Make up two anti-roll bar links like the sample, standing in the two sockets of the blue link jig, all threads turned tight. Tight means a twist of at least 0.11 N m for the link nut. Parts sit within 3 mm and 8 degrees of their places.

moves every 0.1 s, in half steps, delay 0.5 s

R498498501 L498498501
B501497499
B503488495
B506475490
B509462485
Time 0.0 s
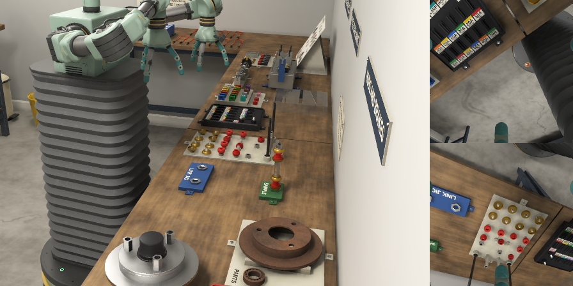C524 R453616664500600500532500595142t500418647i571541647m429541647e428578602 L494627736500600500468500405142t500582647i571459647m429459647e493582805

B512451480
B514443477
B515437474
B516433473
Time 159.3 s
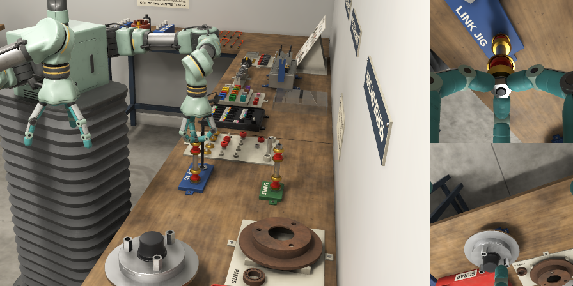C524 R409621535500600500588500547142t500418647i571541647m429541647e345586520 L488654607500600500594500467015t500515633i513492633m487493633e493591677

L500498502500636500500
L500498504498636500500
L500498504498638500500
L500498504500636500500
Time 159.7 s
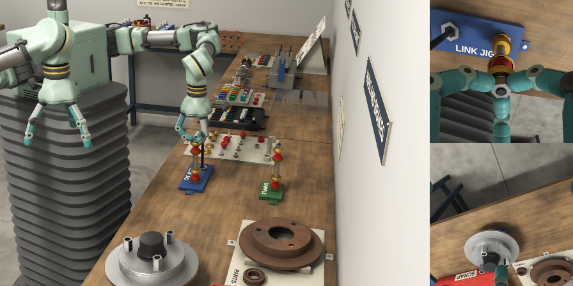C524 R409621535500600500588500547142t500418647i571541647m429541647e345586520 L489654607500600500540500408015t500515633i513492633m487493633e492588677

L500496502500636498500
L500498502500636500500t500494496i493507494
L500498502498638500500
L500498502500638500500
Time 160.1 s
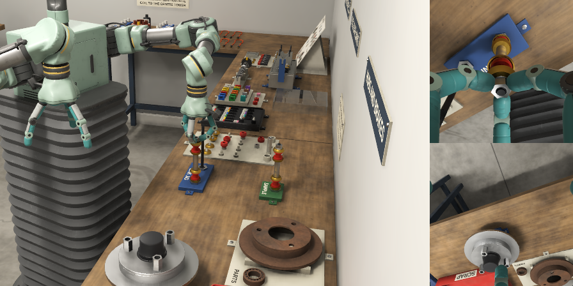C524 R409621535500600500588500547142t500418647i571541647m429541647e345586520 L489654607500600500470500405015t500515633i513492633m487493633e491584677

L498498502500638500500
L498498502500636500500
L498498502500636500500
L498498502498628500500
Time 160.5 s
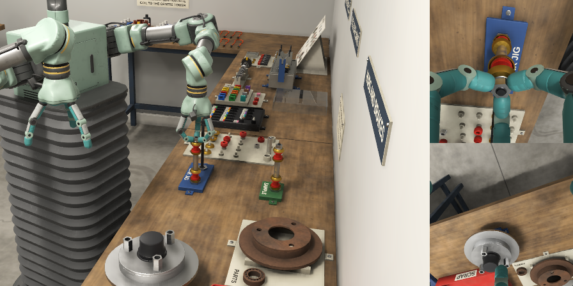C524 R409621535500600500588500547142t500418647i571541647m429541647e345586520 L489654607500600500406500467015t500515633i513492633m487493633e491581676

L498496502500592500500
hold
L500496504500514500500
hold
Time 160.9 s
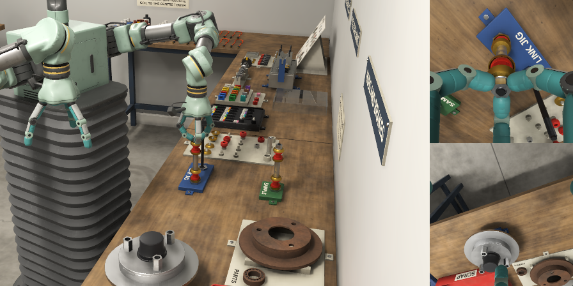C524 R409621535500600500588500547142t500418647i571541647m429541647e345586520 L489654607500600500412500547015t500515633i513492633m487493633e490579676

hold
hold
L498496502500494500500t500497498i496504497m505502497
L498496502500488500500t500500499i499500500m501500500
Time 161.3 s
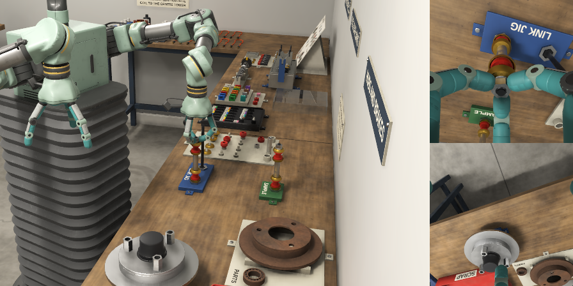C524 R409621535500600500588500547142t500418647i571541647m429541647e345586520 L489654606500600501446499584015t500515633i513492633m487493633e489578675

L498498502500476500500t500502500i501499500m499499500
L498498504500464500500t500503500i503498500m497498500
L500498504500440500500t500504500m496498500
L500498504500416500500t500502500
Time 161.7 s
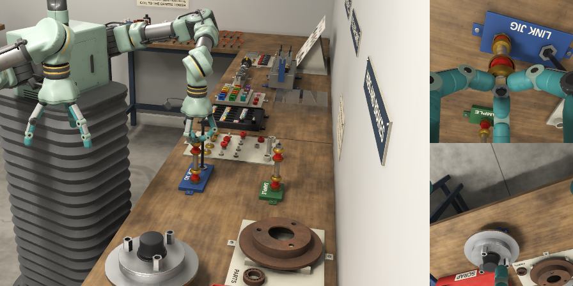C524 R409621535500600500588500547142t500418647i571541647m429541647e345586520 L489654607500600500446500584015t500515633i513492633m487493633e490578675

L500498504500388500500m498499500e504518500
L500498504500370498500
L498498504500358500500
L498496504500356500500
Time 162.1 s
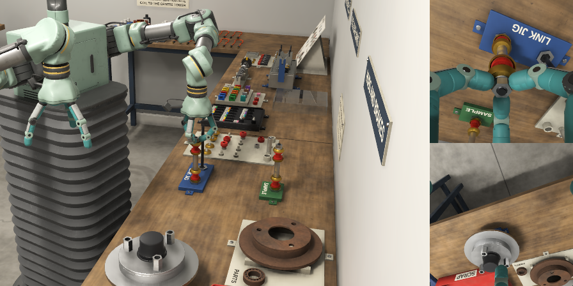C524 R409621535500600500588500547142t500418647i571541647m429541647e345586520 L489654606499600500433499575019t500518633i515491633m486492633e490578675

L498498504500354500500
L498496504500354500500
L498498504500354500500
L498498504500354500500
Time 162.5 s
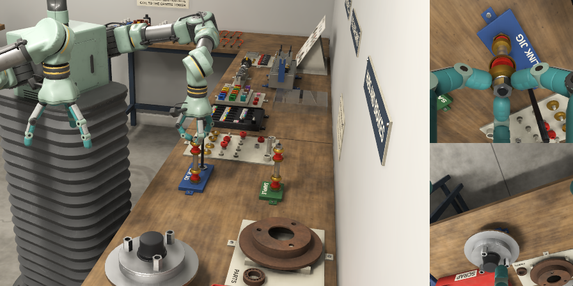C524 R409621535500600500588500547142t500418647i571541647m429541647e345586520 L489654607500600500401500517023t500519633i516490633m483491633e490580676

L498498504500354500500e506528500
L498498504500354500500
L498496504500354500500
L498498504500354500500
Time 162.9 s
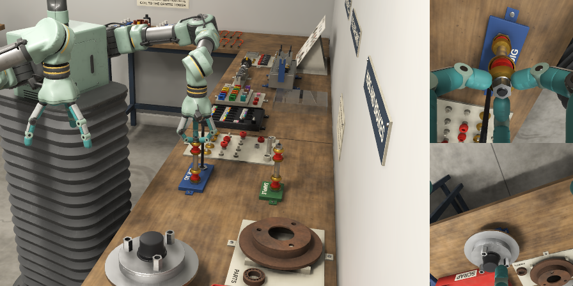C524 R409621535500600500588500547142t500418647i571541647m429541647e345586520 L489654607500600500424500435023t500519633i516490633m483491633e491582676

L498498502500354500500
L498498502500354500500
L498498502500354500500
L500498502500354500500
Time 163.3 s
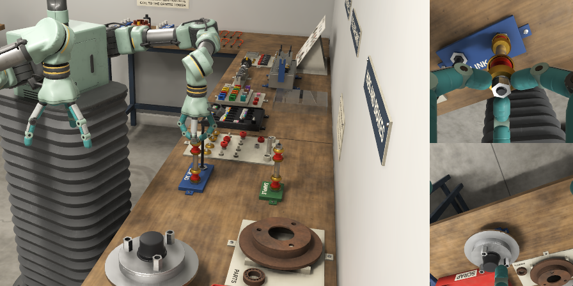C524 R409620535500600500588500547142t500418647i571541647m429541647e345586520 L488654607500600500501500400023t500519633i516490633m483491633e492586677

L498498502500354500500
L500498502500354500500
L498498502500354500500
L500498502500354500500
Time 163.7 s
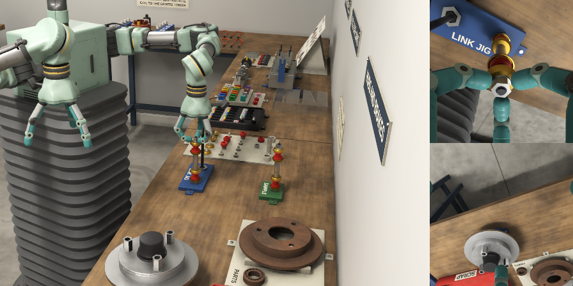C524 R409621535500600500588500547142t500418647i571541647m429541647e345586520 L488654607500600500578500437023t500519633i516490633m483491633e493589677

Re504498500 L500498502500354500500e500538492
L500498504500362500500
L498498504500402500500
L498496504500450500500
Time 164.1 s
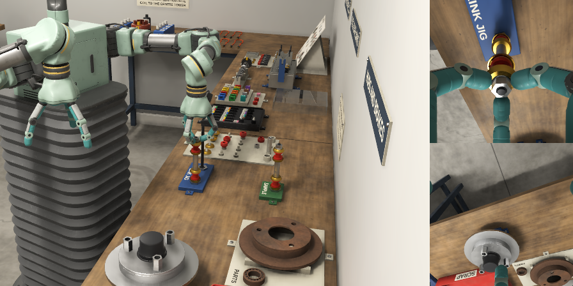C524 R409621535500600500588500547142t500418647i571541647m429541647e345586520 L488654607500600500598500520023t500519633i516490633m483491633e493593677

hold
hold
L500498502
Lt500495500i496503500m504502500
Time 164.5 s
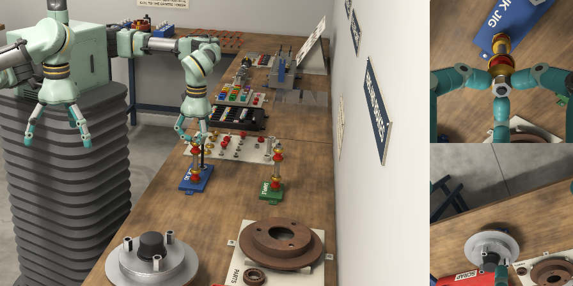C524 R409621535500600500588500547142t500418647i571541647m429541647e345586520 L489654606500600500549500587023t500519633i516490633m483491633e493599677

Li495503500m505503500
Lt500495500
Lt500498500m505503499
Lt500497497i495503496m505503496
Lt500490492i486509488m514508488
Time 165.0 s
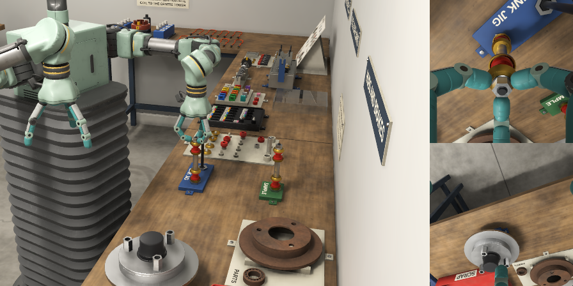C524 R409621535500600500588500547142t500418647i571541647m429541647e345586520 L488654606500600500538500593023t500519633i516490633m483491633e493600677

Lt500487490i482511484m518510485
hold
hold
L498496504500512500500
L498496504500528500500
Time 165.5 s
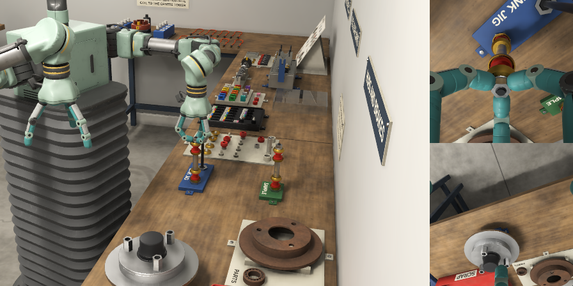C524 R409621535500600500588500547142t500418647i571541647m429541647e345586520 L489654606500600500538500593015t500515633i513492634m487493633e493600677

L498496504500556500500
L498496504498582500500
L498496502498608500500
L498496504500624500500
L498496504500628500500t500486490i481511484m519510484
L498496504500626500500t500484488i479513481m521511481
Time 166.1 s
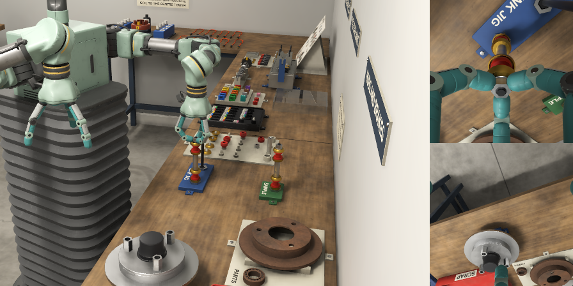C524 R409621535500600500588500547142t500418647i571541647m429541647e345586520 L489654606500600500543499590014t500515633i513492633m487493633e493600677

L500496504500620500500t500483486i477514478m522512479
L500496504500614500500t500482486i476514477m523513478
L500496504500606500500
L498496504500600500500
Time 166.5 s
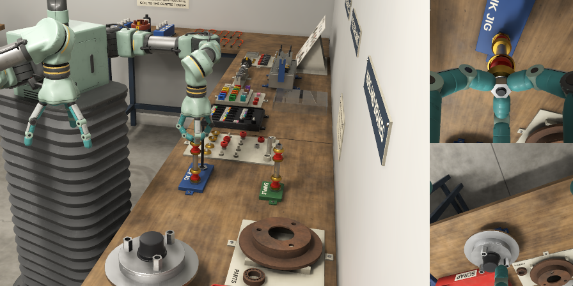C524 R409621535500600500588500547142t500418647i571541647m429541647e345586520 L488654606500600500585500552014t500515633i513492633m487493633e493596677

L498496504500594500500t500485489i480512482m520511483
L498496504500590500500t500487491i482511485m518509486
L500496504500584500500
L500496504498580500500t500487490m518509485
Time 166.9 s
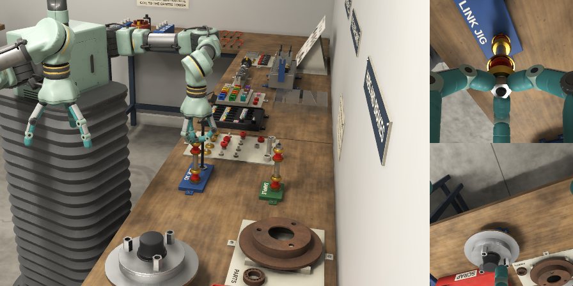C524 R409621535500600500588500547142t500418647i571541647m429541647e345586520 L489654607500600500598500481014t500515633i513492633m487493633e493592677

L500498504498576500500
L500496504500572500500
L498496504500568500500
L498496502500566500500
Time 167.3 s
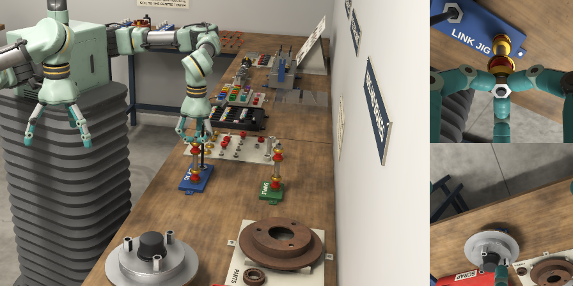C524 R409621535500600500588500547142t500418647i571541647m429541647e345586520 L488654607500600500576500435014t500515633i513492633m487493633e492588677

L500496502500564500500
L500496502500562500500
L500496504500560500500
L498496504498560500500
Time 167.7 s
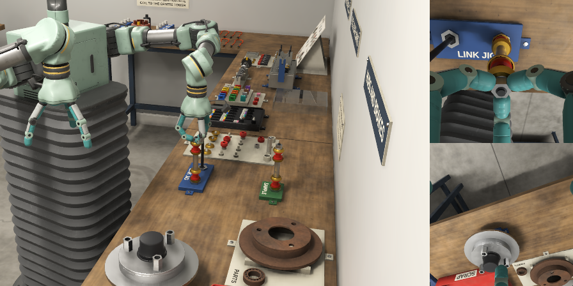C524 R409621535500600500588500547142t500418647i571541647m429541647e345586520 L489654607500600500532500405014t500515633i513492633m487493633e492586677

L498496504498558500500
L500496504498558500500
L500496504500556500500
L500496502500556500500
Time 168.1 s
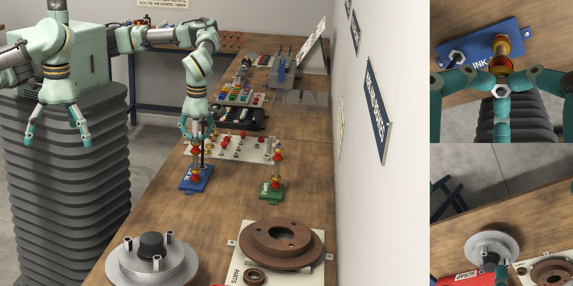C524 R409621535500600500588500547142t500418647i571541647m429541647e345586520 L489654607500600500493500400014t500515633i513492633m487493633e492585677

L498496502500554500500
L500496502500554500500
L500496504500552500500
L500496504500552500500i483512484
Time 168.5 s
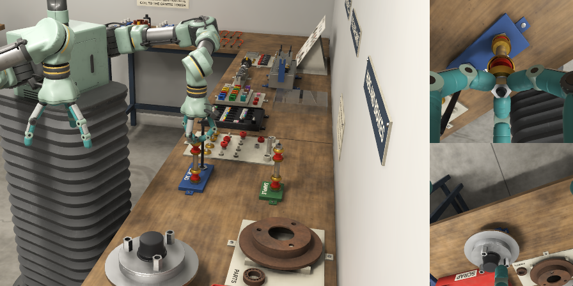C524 R409621535500600500588500547142t500418647i571541647m429541647e345586520 L489654607500600500459500409014t500515633i513492633m487493633e491583677

L498496504500552500500
L498496502498554500500t500485489i481513483m520510483
L498496502498554498500t500483487i479514480m522511480
L500496502498550498500t500482485i478515477m524512477
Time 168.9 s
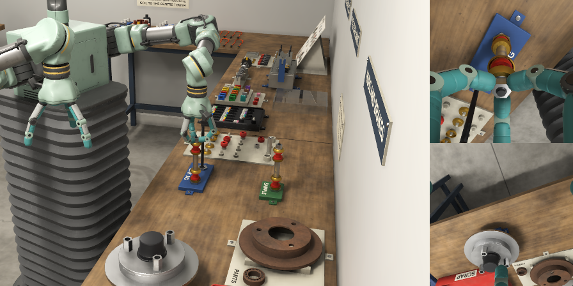C524 R409621535500600500588500547142t500418647i571541647m429541647e345586520 L489654607500600500431500427014t500515633i513492633m487493633e491582677

L500496504500540498500
L500496504500530500500m525511477
L498496504500522500500
L498496502500518500500
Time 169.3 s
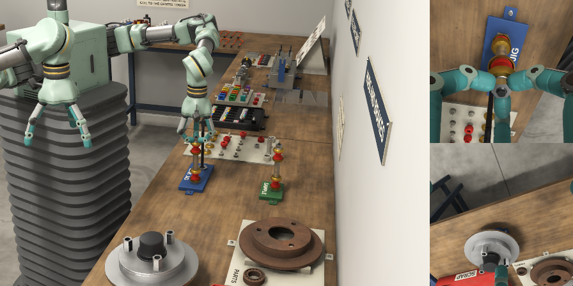C524 R409621535500600500588500547142t500418647i571541647m429541647e345586520 L489654607499600500412500453014t500515633i513492633m486493633e491581676

L498496504500518500500
L498498504500496500500
Li479517477m526510477
hold
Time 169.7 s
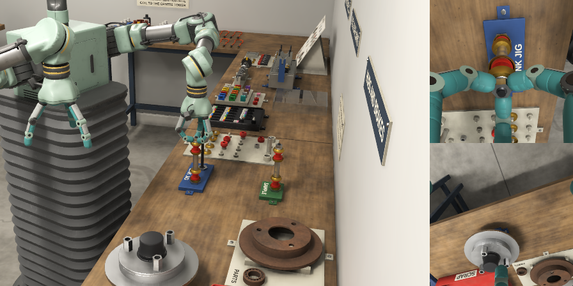C524 R409621535500600500588500547142t500418647i571541647m429541647e345586520 L489654607500600500403500477014t500515633i512492633m485494633e490580676

hold
hold
L500498504498506500500t500485489i483514483m521508483
L500498504498510500500t500487490i485514485m520507485
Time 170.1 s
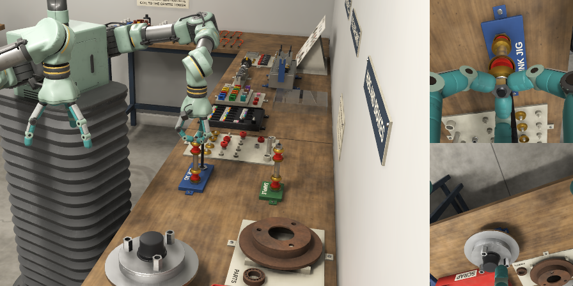C524 R409621535500600500588500547142t500418647i571541647m429541647e345586520 L489654607500600500401500485014t500515633i512492633m486494633e490580676

L500498504498516500500
L500498502500518500500t500485489i483515483m522508483
L500498502500518500500t500483487i481516480m524509480
L498498502500518500500t500482485i479517477m526510477
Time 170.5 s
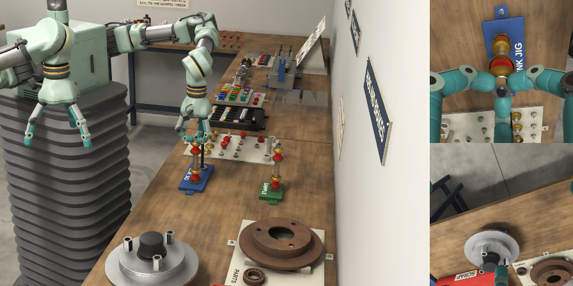C524 R409621535500600500588500547142t500418647i571541647m429541647e345586520 L489654607500600500402500480014t500515633i512492633m486494633e490580676

L498498504500514500500
L498498504500510500500m526509477
L500498504500498500500
hold
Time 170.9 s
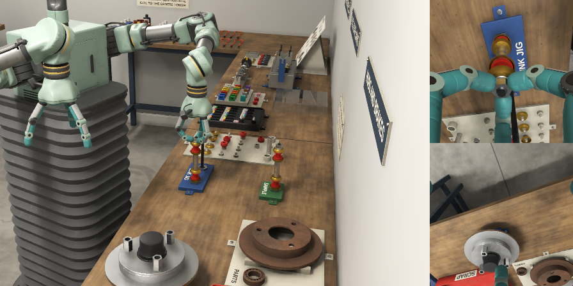C524 R409621535500600500588500547142t500418647i571541647m429541647e345586520 L489654607500600500401500489014t500515633i512492633m486494633e491580677

hold
hold
hold
Lt500485489i482513483m521509483
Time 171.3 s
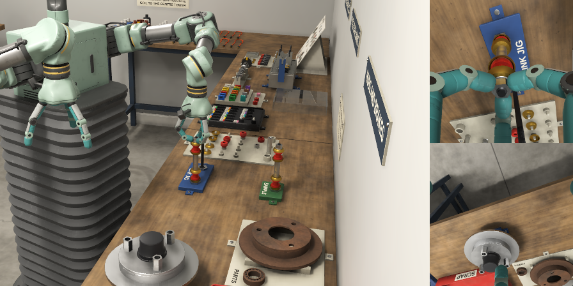C524 R409621535500600500588500547142t500418647i571541647m429541647e345586520 L489654607500600500400500496014t500515633i512492633m486494633e490580676

L498496502t500494496i492506494m509503494
Lt500501500i501500500m499500500
Lt500502500i502499500m498499500
Lt500504500i503498500m497498500
L498494504t500505500i504498500m496497500
L498492504t500510500i510495500m491494500
L500488506500494500500t500510499i510495499m491494499
L501472512500478500500
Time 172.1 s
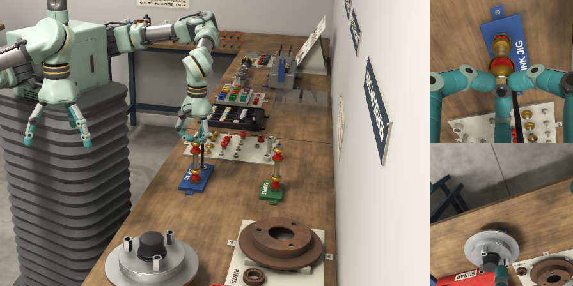C524 R409621535500600500588500547142t500418647i571541647m429541647e345586520 L489654607500600500400500494015t500516633i512492633m486494633e490580676

L503456524500458500500t500503500m497497500
L505452548498442500500
L510462573498434500500m500499500
L515478597500432500500
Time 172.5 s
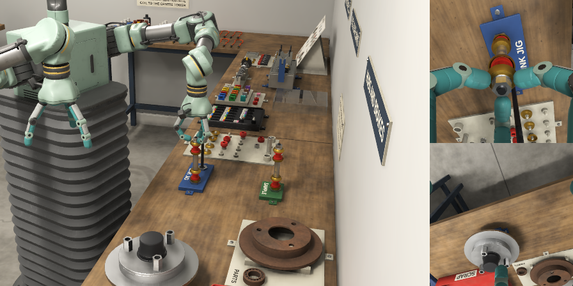C524 R409621535500600500588500547142t500418647i571541647m429541647e345586520 L489653607500600500400500494031t500524633i519489633m479490633e490580676

L516490609500432500500
L516502615502432500500
L516508613500432500500
L516516611500432500500
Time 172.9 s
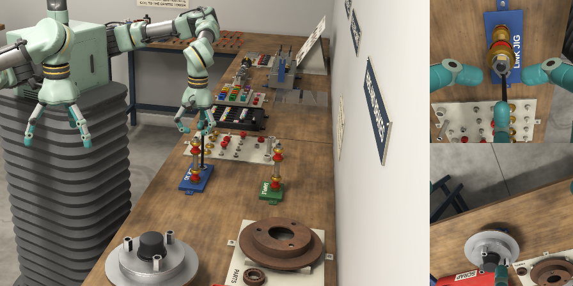C524 R409621534500600500588500547142t500418647i571541647m429541647e345586520 L489648610500600500403500474042t500529633i525486633m475486633e491576680

L516522609500432502500
L516530609500430502500
L516536607500430502500
L516540607502430500500
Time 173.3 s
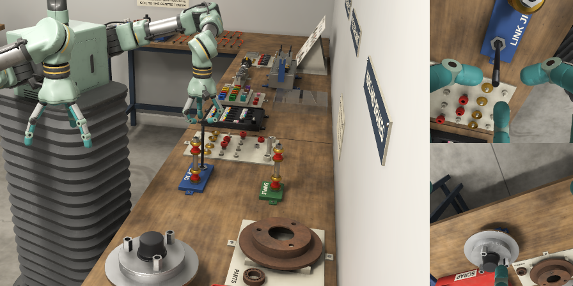C524 R410620535500600500588500547142t500418647i571541647m429541647e345586520 L493646630500600500425500434042t500529633i525486633m475486633e493575698

L514544605502432500500
L514542605502432500500
L514544605500432500500
L514542605500432500500
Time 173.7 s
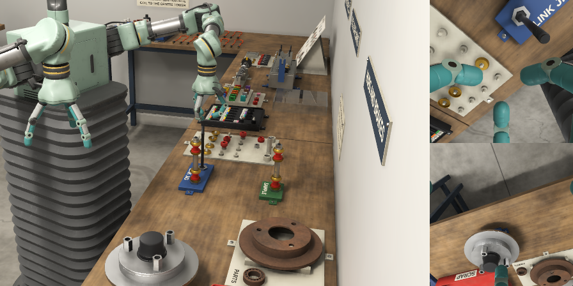C524 R409621535500600500588500547142t500418647i571541647m429541647e345586520 L496650648500600499459499409042t500529633i525486633m475486633e494579716

L514542605500432500500
L514542605500432500500
L516544605500432500500
L516544603500432500500
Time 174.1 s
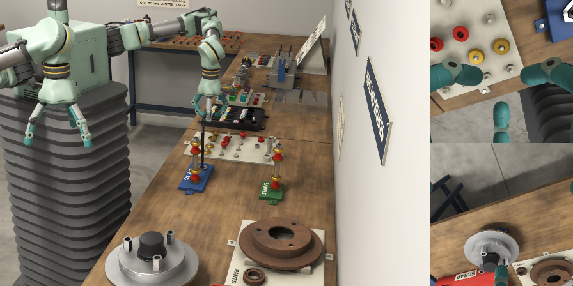C524 R410621535500600500588500547142t500418647i571541647m429541647e345586520 L499657664500600500494500400042t500529633i525486633m475486633e491585734

L515546601500432500500
L511554589502438500500
L510562573500448500500
L506562546500468500500
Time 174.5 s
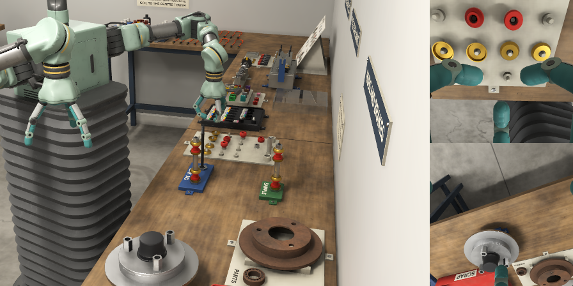C524 R410620535500600500588500547142t500418647i571541647m429541647e345586520 L502666685500600499540499408042t500529633i525486633m475486633e485592750

L503554526
L499532510
hold
L498500500
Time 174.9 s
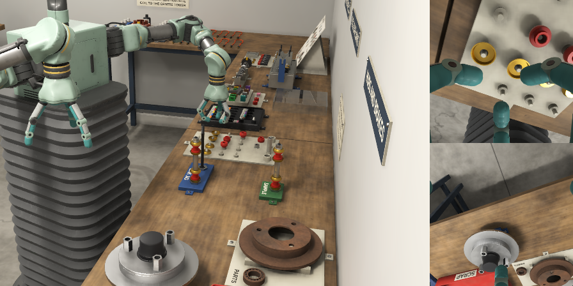C524 R410620535500600500588500547142t500418647i571541647m429541647e345586520 L505675702500600499573500431042t500529633i525486633m475486633e476598763

hold
hold
L498498500
hold
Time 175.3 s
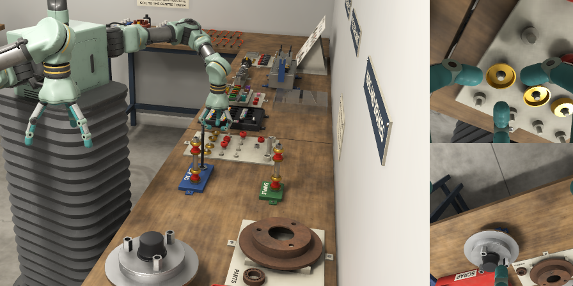C524 R410620535500600500588500547142t500418647i571541647m429541647e345586520 L506684706500600499579500439042t500529633i525486633m475486633e474602766

L498498498
L498498498
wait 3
L496510502e509492488
L496524502e511498487
L496534502502500500500
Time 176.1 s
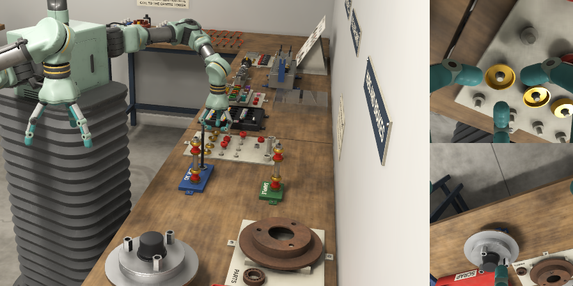C524 R410620535500600500588500547142t500418647i571541647m429541647e345586520 L506684706500600499579500439042t500529633i525486633m475486633e474602766

L496536504
L498522502
hold
hold
hold
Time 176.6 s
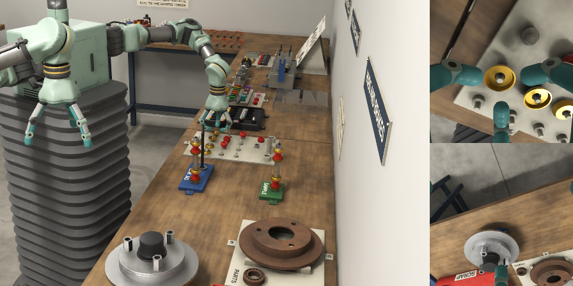C524 R410620535500600500588500547142t500418647i571541647m429541647e345585519 L505685706500600499579500439042t500529633i525486633m475486633e474601765

hold
hold
Lt500494500i496502500m504502500
hold
